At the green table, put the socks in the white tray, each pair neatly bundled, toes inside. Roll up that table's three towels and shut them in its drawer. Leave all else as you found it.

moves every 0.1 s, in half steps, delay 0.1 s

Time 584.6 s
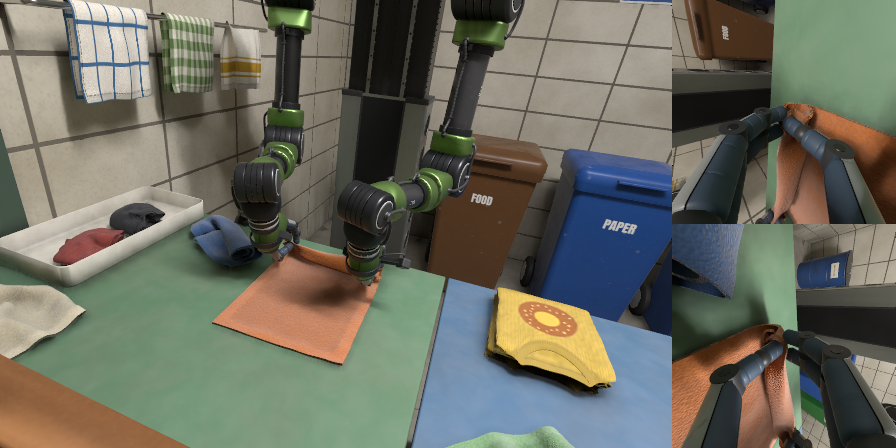C525 R480607446530558576521419554000t500490645i512507648m488507648e470562499 L528607427530558576479581446000t500507646i512495647m488493647e567562463

R489506470485500506500 L489506470485500506500
R489506474478500509500 L490506476478500509500
R493506481472500512500 L491506482472500510500
R496504488474500511500 L494504489473500509500
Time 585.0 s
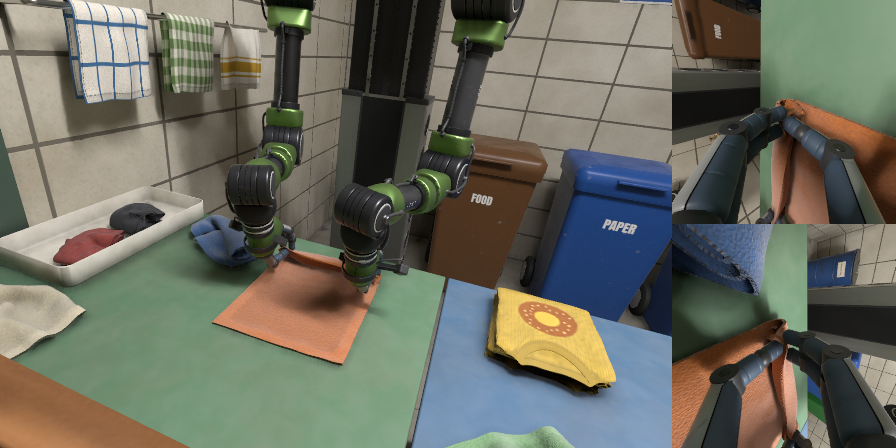C525 R478608441528565571524424560000t500490645i512507648m488507648e470562499 L526608422528565571476576440000t500507646i512495647m488493647e567562463

R500502496478500509500 L498504496478500509500
R502502499483500506500 L500502500483500506500
hold
L499500503495500503500
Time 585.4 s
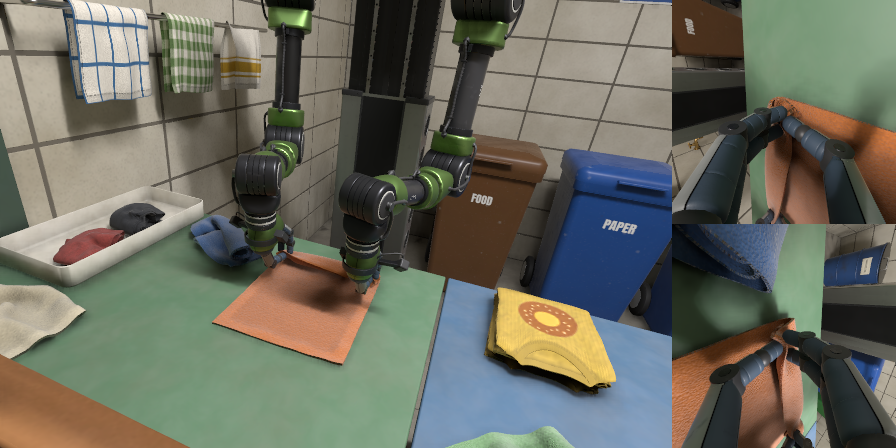C525 R478609439525574562527433569000t500490646i512507648m488507648e471562503 L526609421525574562473567431000t500507646i512495647m488493647e570562466

hold
R501500502498500501500
hold
hold
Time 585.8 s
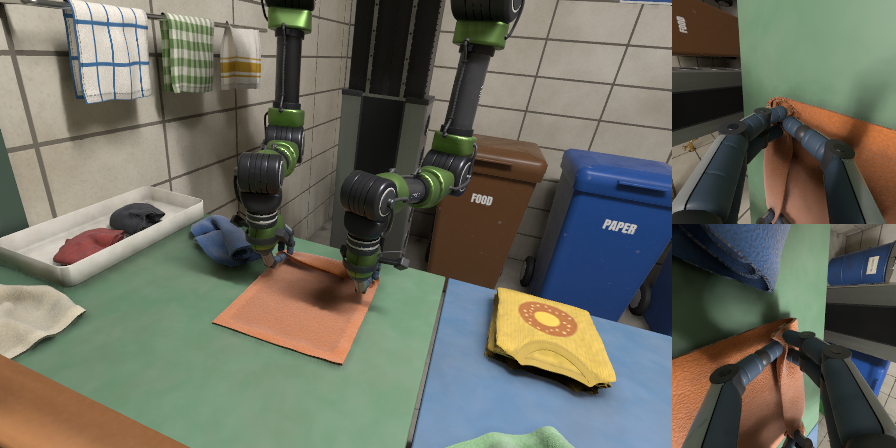C525 R478609439524575561528434570000t500490646i512507648m488507648e471562504 L525609421524575561472566430000t500507646i512495647m488493647e570562467

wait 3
R499498503
hold
R502498504
R502498504
hold
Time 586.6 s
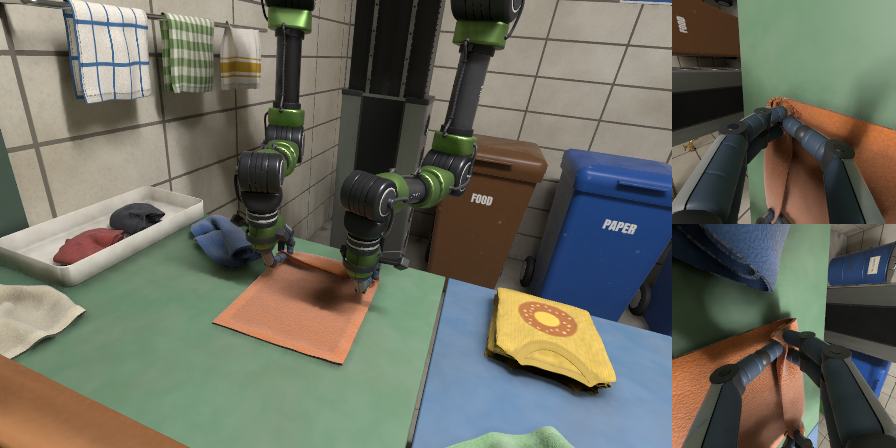C525 R478609439524576561528435570000t500490646i512507648m488507648e471562504 L525609421524575561472566430000t500507646i512495647m488493647e570562467

hold
L500500500492500502500
L499502498483500506500t500490495i500509496m500508496
L497502495472500510500t500499498i500500498m500500498
L498502492463500515500t500508499i500491499m500493499
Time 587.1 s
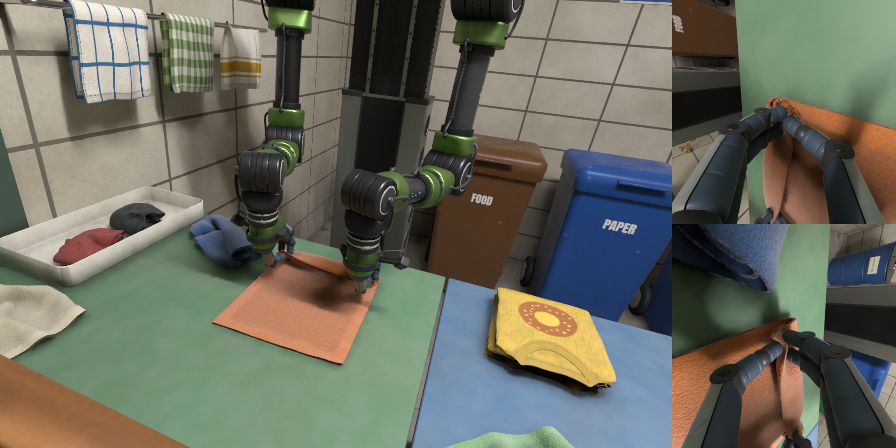C525 R478609439524576561528434570000t500490646i512507648m488507648e471562504 L525610420523579557471561427000t500508646i512495647m488493647e572562469

L497498490457500518500t500510500i500489500m500491500
L497494490456500518500t500510500i500489499m500491500
L495484491456500518500t500505500i500494500m500495500
L497476495453500518500t500501500i500498500
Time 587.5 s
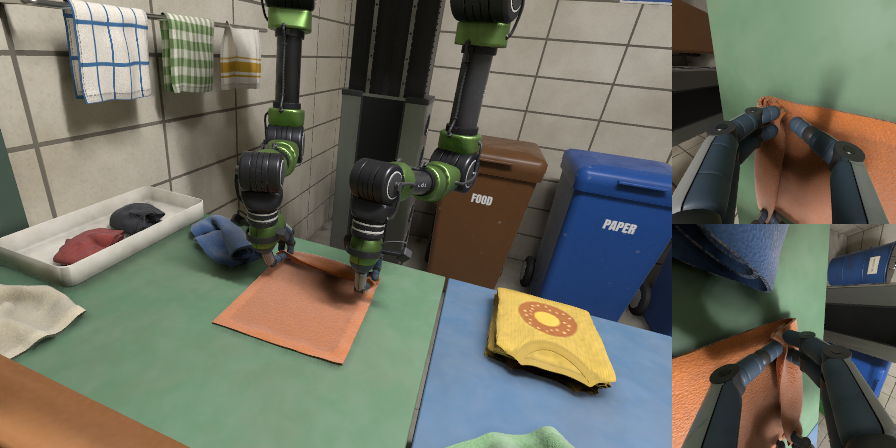C525 R478609440524576561528434570000t500490646i512507648m488507648e471562504 L525610418515592537466540415016t500517645i512485646m488484647e580562478

L502470504455500517500
L505468513455500517500
L508476520463500515500m500501500
L510484528469500514500
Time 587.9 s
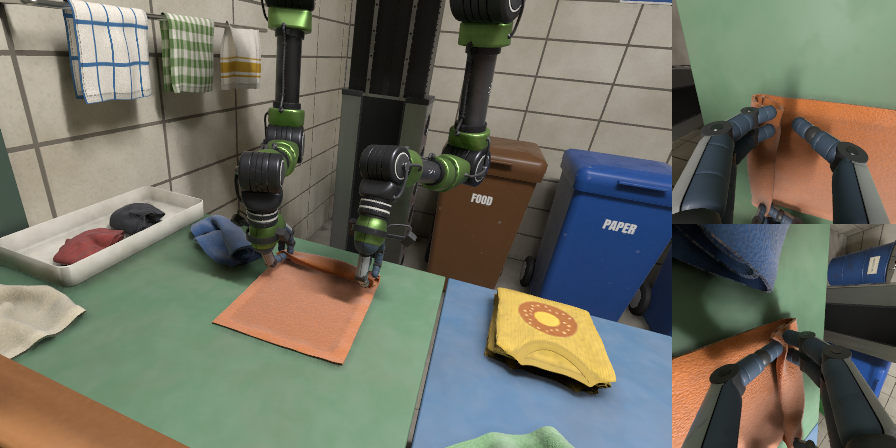C525 R478609440524576561528434570000t500490646i512507648m488507648e471562504 L524606418506599513464514408017t500517645i512483647m488483646e591559487

L513492534476500510500
L516496539481500507500
L516498539
L513498534493500504500
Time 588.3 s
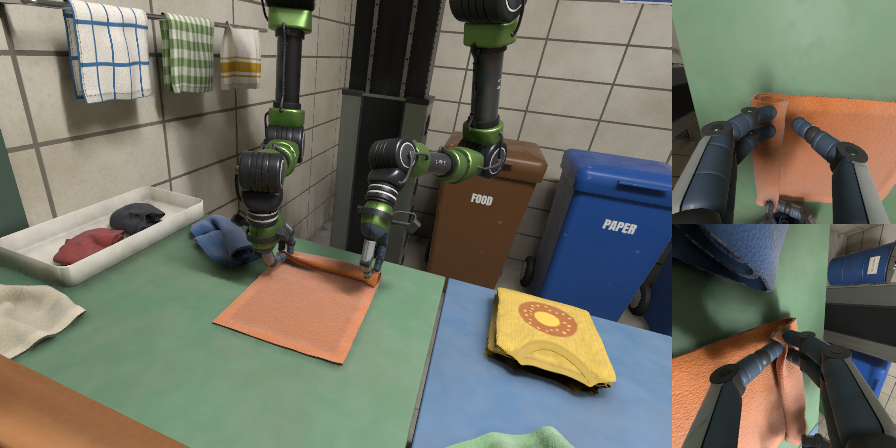C525 R478609440524576561528434570000t500490646i512507648m488507648e471562504 L526604423500600500463500407016t500517645i512484647m488484646e602555492

L509498522
hold
hold
hold
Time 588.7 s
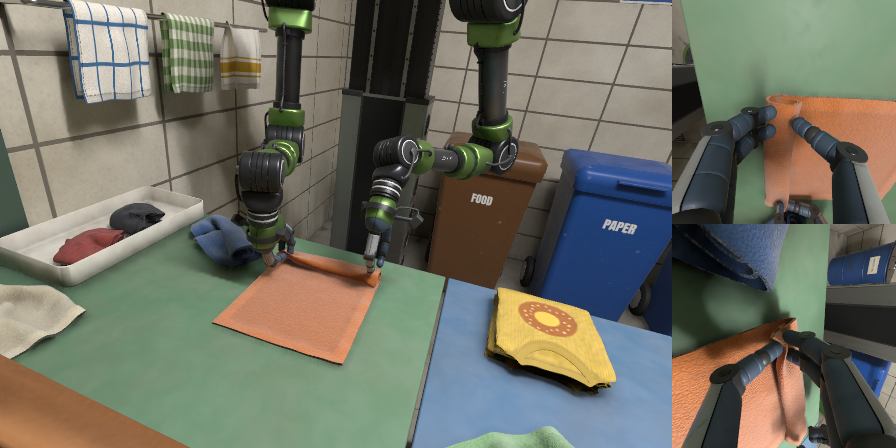C525 R478609440524576561528435570000t500490646i512507648m488507648e471562504 L528604426499600497463497407016t500517645i512484647m488484646e606554493

hold
L504502512492500502500t500507500i500493500m500492500
L507508519483500506500
L510514524480500508500
L510520524480500508500m500497500
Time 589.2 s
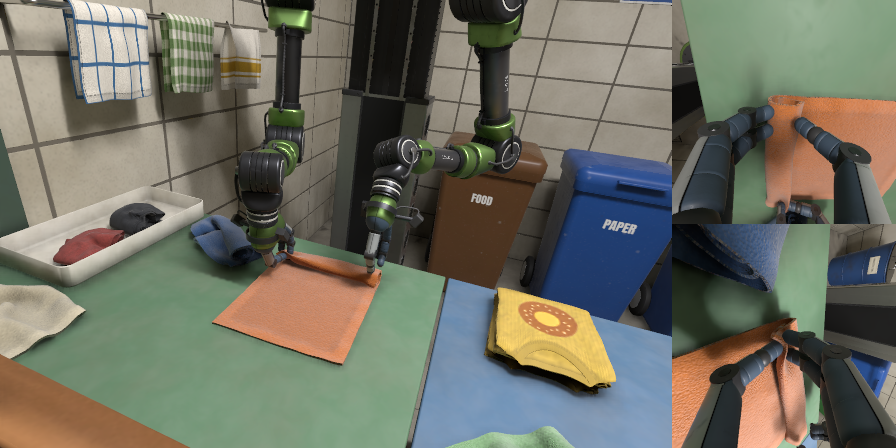C525 R478609440524576561528434570000t500490646i512507648m488507648e471562504 L528605427497600492464492407028t500523645i512478647m488478646e611552493

L506528517
L502534508496502502500
L499534503504502498500
L497528499508500498500
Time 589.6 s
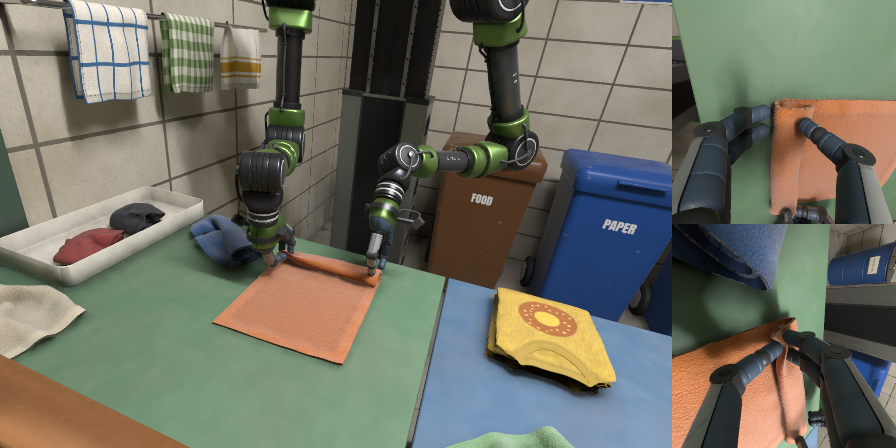C525 R478609440524576561528435570000t500490646i512507648m488507648e471562504 L529609430495599486464485408030t500524645i512477647m488477646e615550491

L498518501
hold
L501504502502500499500
hold
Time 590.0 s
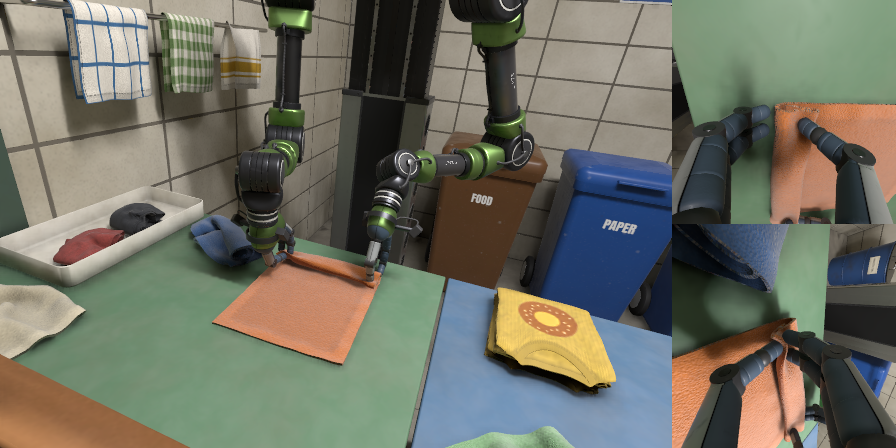C525 R478609440524576561528435570000t500490646i512507648m488507648e471562504 L529612429495599489464488408030t500524645i512477647m488477646e614550492

Lt500501501
hold
L500502500t500496501i500505500m500505500
L499502498502500499500
L498500496504500498500t500495500i500505500
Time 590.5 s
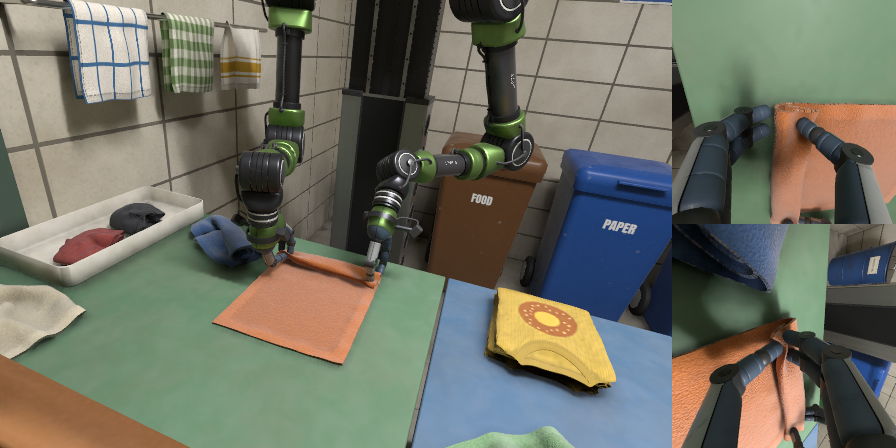C525 R478609440524576561528435570000t500490646i512507648m488507648e471562504 L529612429495599489464488408024t500520646i512480647m488480646e614551492

L498498496t500495500i500505500m500505500
L498498496504500498500t500495500i500505500m500505500
L499498498505500497500t500495500i500505500m500505500
L499498498507500496500t500495500i500505500m500505500
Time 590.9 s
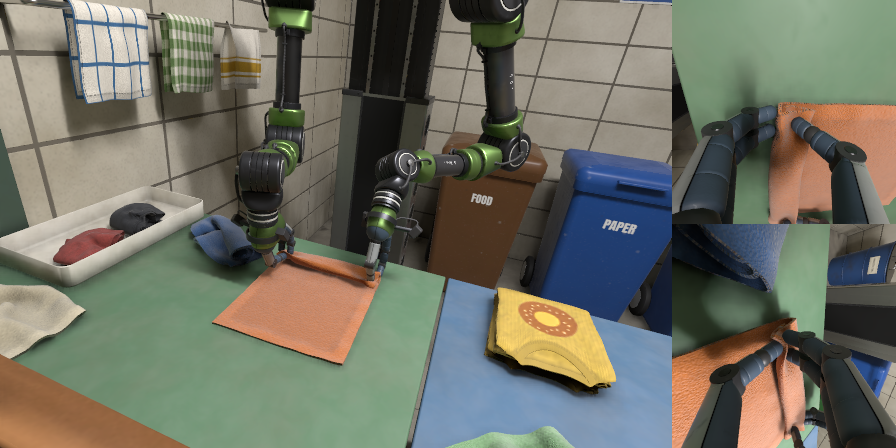C525 R478609440524576561528434570000t500490646i512507648m488507648e471562504 L529612428496600491463490407014t500515646i512485647m488485647e612551493

L499498498509500495500t500495500i500505500m500505500
L499498498509500495500t500495500i500505500m500505500
L500498500510500497500t500494500i500506500m500506500
L500498500508500498500t500496499i500506499m500506499
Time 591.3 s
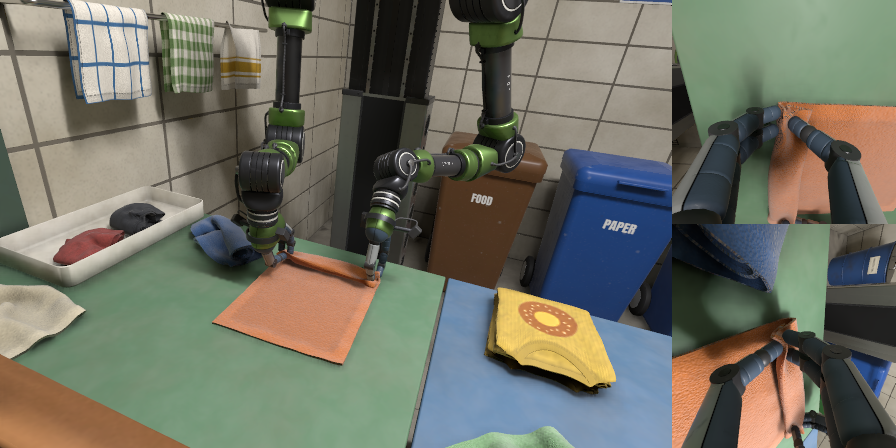C525 R478609440524576561528435570000t500490646i512507648m488507648e471562504 L529611428498600496463496407007t500512647i512489647m488488647e609553493

Lt500499499i500507499m500507499
Li500508499m500508499
Lt500498499
Li500508499m500508499
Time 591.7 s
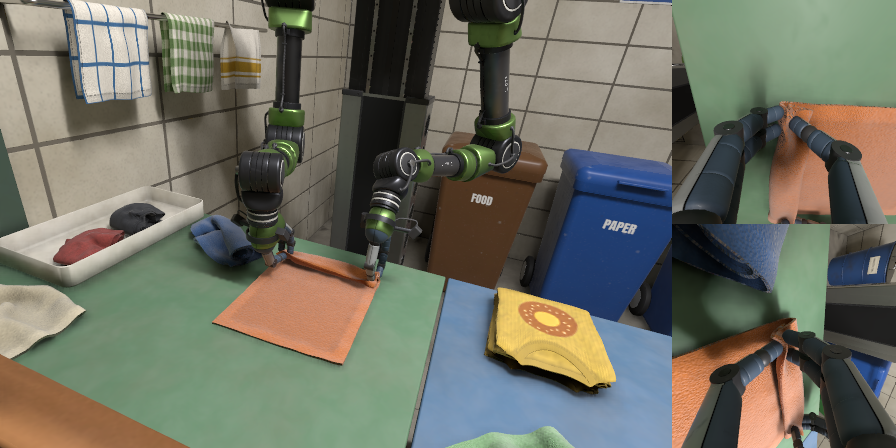C525 R478609440524576561528435570000t500490646i512507648m488507648e471562504 L529611428499600498463498407006t500515647i512492648m488492648e607553493

Li500504498m500504498
Lt500491497i500507497m500507497
Lt500487495i500510495m500510495
Lt500484493i500512494m500512494
R500500500495500503500t500508496i500493496m500493496
R499502498487500505500t500499499i500502498m500502498 Li500512495m500512495
R498502496476500510500t500494500i500508499m500508499
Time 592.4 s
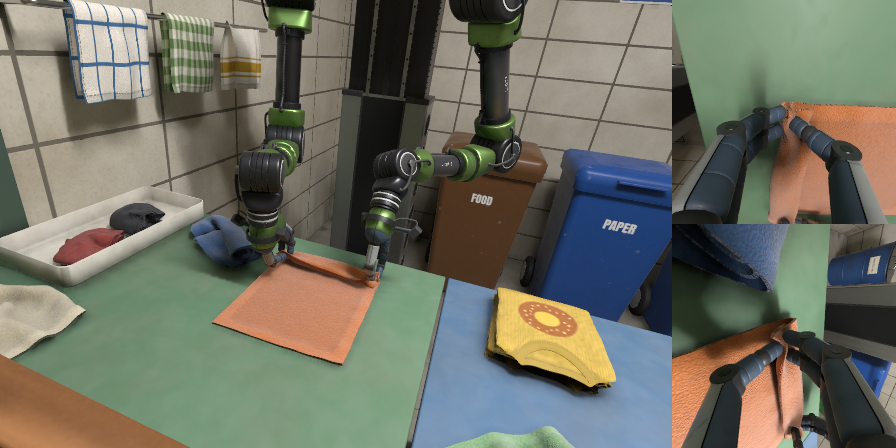C525 R478609439524576560528436571000t500490645i512507648m488508648e471562505 L529611428499600498463498407003t500514646i512494647m488493647e607553493

R497502495466500513500t500492500i500509499m500508499
R496500493461500516500t500493501i500508500m500507500 Lt500486494
R496498493459500517500t500497500i500504500
R495490491459500517500i500501500m500501500
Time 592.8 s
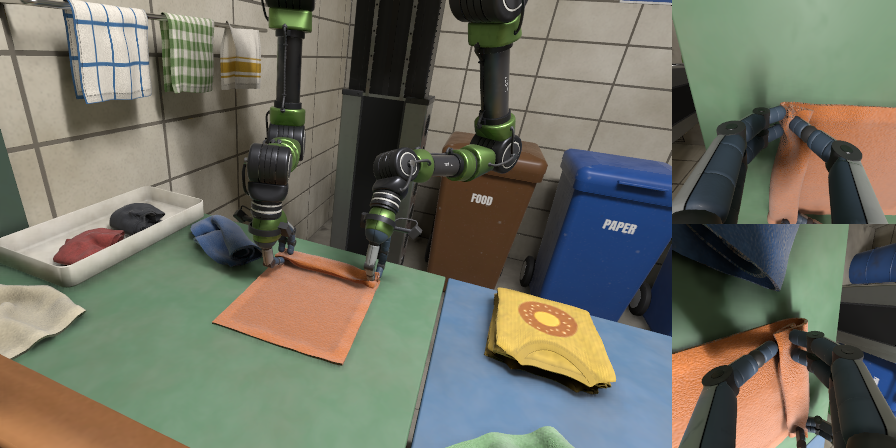C525 R477610438518587545532451581016t500483646i512516647m488516647e471562514 L529611428499600498463498407003t500514646i512494648m488493648e607553493

R495482491458500515500
R498474496456500516500
R503468505456500516500
R506470515461500516500
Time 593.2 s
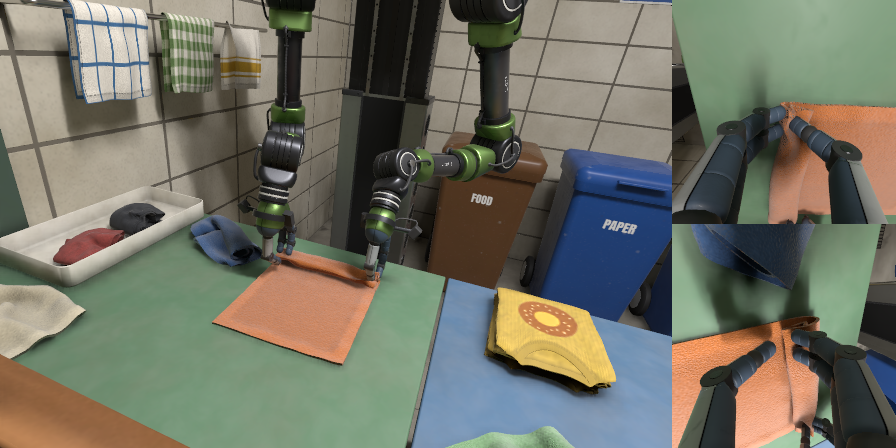C525 R477607436509597524536475590017t500482645i512516647m488516647e469561525 L529611428499600498463498407003t500514646i512494648m488493648e607553493

R507478519466500513500
R508488525474500511500
R511494530480500508500
R514498536483500506500
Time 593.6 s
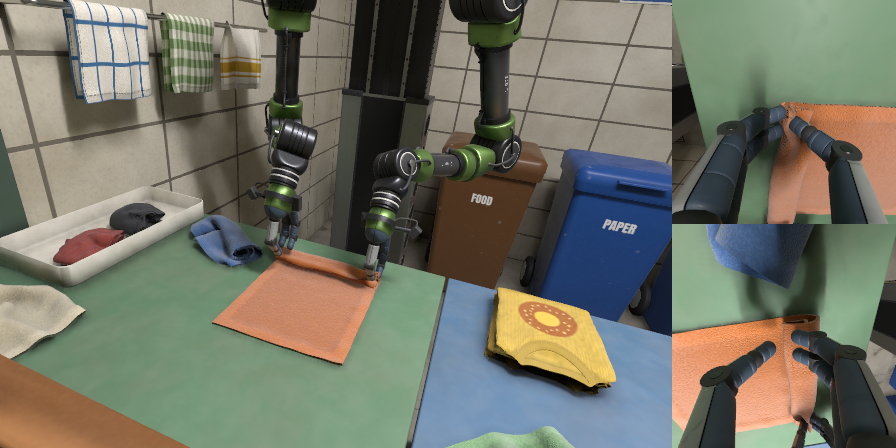C525 R478604439502600505537494593017t500482645i512516647m488516647e465559537 L529611428499600498463498407003t500514646i512494648m488493648e607553493

R516498539487500505500
R514498536
R511500530495500503500
R507500519
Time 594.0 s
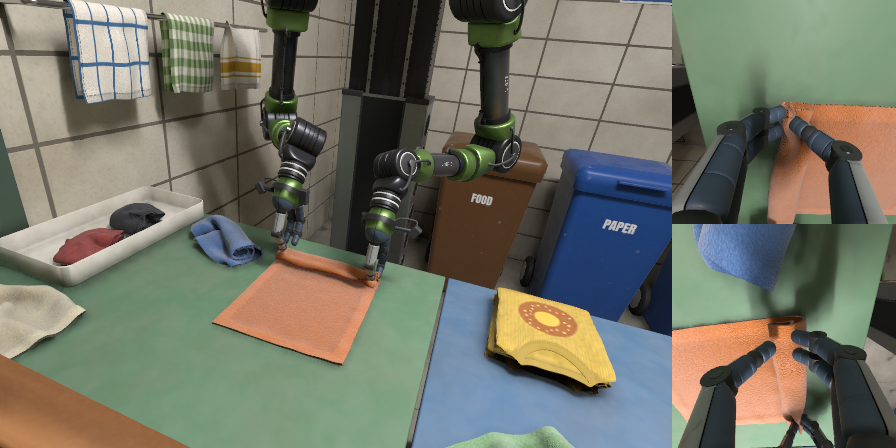C525 R480603444499600498537502593017t500482645i512516647m488516647e460556544 L529611428499600498463498407003t500514646i512494648m488493648e607553493

hold
hold
hold
R502502508492500502500t500496500i500504500m500504500
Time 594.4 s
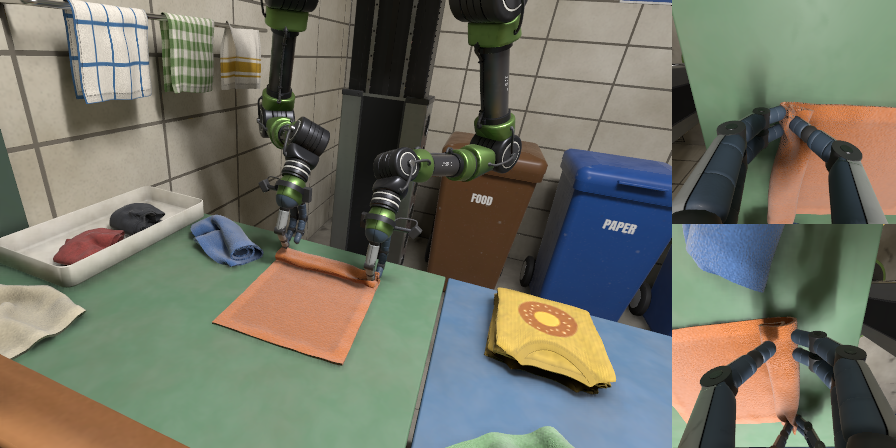C525 R480604446499600497537503593017t500482645i512516647m488516647e459556544 L529611428499600498463498407003t500514646i512494648m488493648e607553493

R504508516483500506500t500493500i500507500m500507500
R506516520480500508500
R505522518481500507500
R504528512
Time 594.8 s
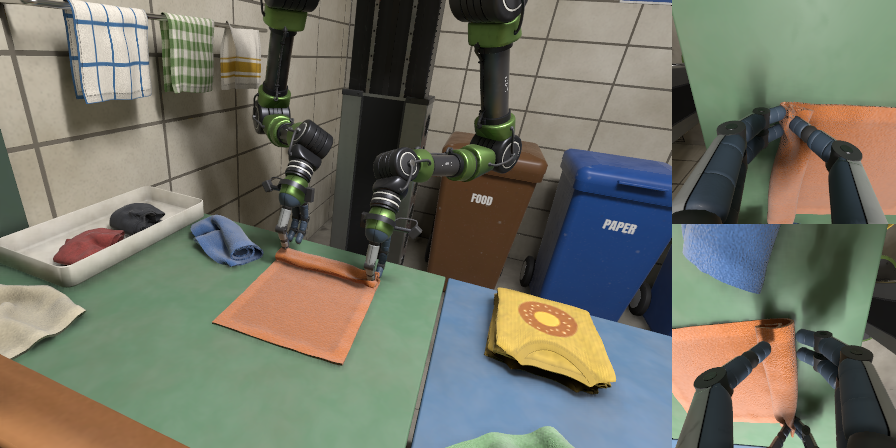C525 R481606448495599488537513592029t500476645i512523647m488523647e453553548 L529611428499600498463498407003t500514646i512494648m488493648e607553493

R503532505497500499500
R502532499505500497500
R499530498509500495500
hold
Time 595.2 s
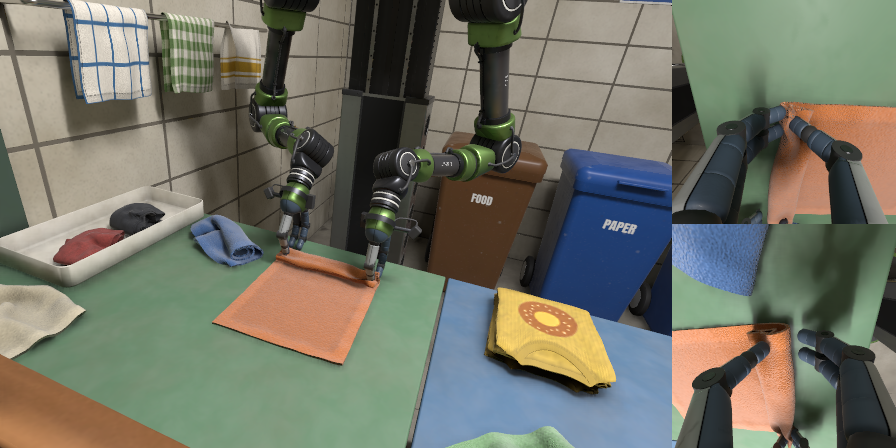C525 R481611449496599489537512592030t500476645i512523647m488523647e453553548 L529611428499600498463498407003t500514646i512494648m488493648e607553493

R500510500
hold
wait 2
R499500498t500505500i500495500m500494500
R497498495502500499500
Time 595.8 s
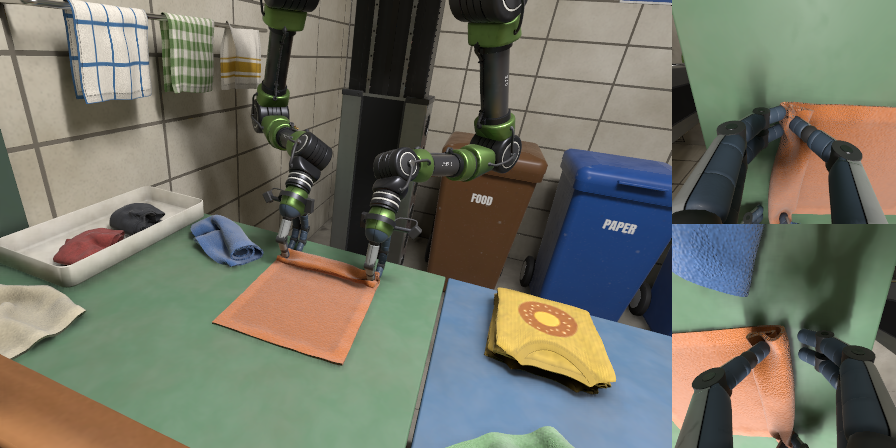C525 R481612449496599490537511592030t500476645i512523647m488523647e454553548 L529611428499600498463498407003t500514646i512494648m488493648e607553493

Ri500495500m500494500
R497498495504500500500t500505500i500495500m500494500
R498498496504500500500i500495500m500494500
R498496496506500499500t500505500i500495500m500494500
